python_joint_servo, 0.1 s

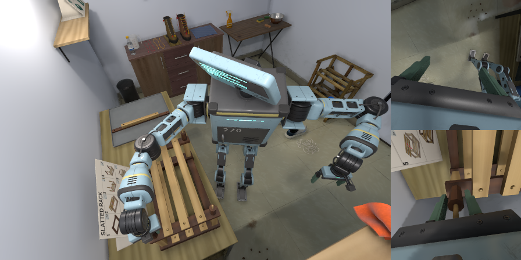R joints 108 35 -83 53 86 -97 162, 623 -360 266, 1 0 -100, -57 82 0, 39. L joints 116 101 -116 135 -103 80 -145, 261 435 136, 0 0 -100, 0 -100 0, 110. Torso joints 482. Base. Camera 723 -89 1084, -62 -16 -77, -14 99 -9
right.servo_j([1.878, 0.619, -1.442, 0.919, 1.500, -1.694, 2.836])
right.gripper.move(0.039)
left.servo_j([2.028, 1.769, -2.029, 2.348, -1.792, 1.395, -2.536])
left.gripper.move(0.110)
torso.move(0.482)
base.move(0.000, 0.000, 0.000)

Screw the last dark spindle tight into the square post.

right.servo_j([1.876, 0.619, -1.441, 0.919, 1.499, -1.693, 2.796])
right.gripper.move(0.044)
